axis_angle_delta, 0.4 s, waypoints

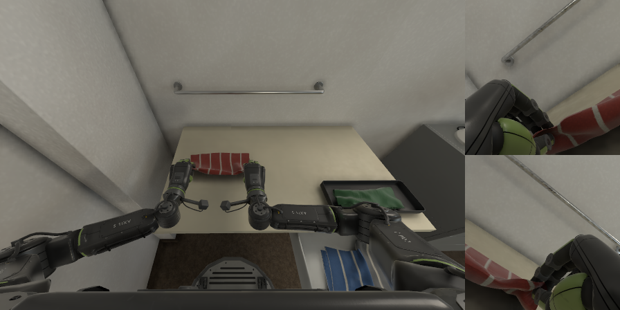R 478 -60 833, 70 3 -71, 71 -1 70, 0, tips 14 43 123, 22 54 125, 4 55 125, -12 53 120, -27 51 109. L 483 167 835, 70 -4 -71, -71 1 -70, 0, tips 15 -41 123, 21 -56 126, 5 -54 125, -12 -55 120, -27 -50 109. Base. Head 0 49. Camera 100 1 1359, 66 0 -75, 0 -100 0

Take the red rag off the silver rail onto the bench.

right position: -3.0 0.0 -1.7; rotation: 0.00 -1.00 0.07 1.2; gripper: 0.1; thumb: 0.3 2.2 -1.1; index: -0.3 -1.6 -0.7; middle: 0.1 -0.7 -0.3; ring: 0.0 0.0 0.0; little: 0.0 0.0 0.0
left position: -3.0 0.1 -1.8; rotation: -0.09 -1.00 -0.02 1.3; thumb: 0.3 -2.3 -1.1; index: -0.1 1.8 -0.7; middle: 0.0 0.7 -0.3; ring: 0.0 0.0 0.0; little: 0.0 0.0 0.0
base: 0.0 0.0 0.0
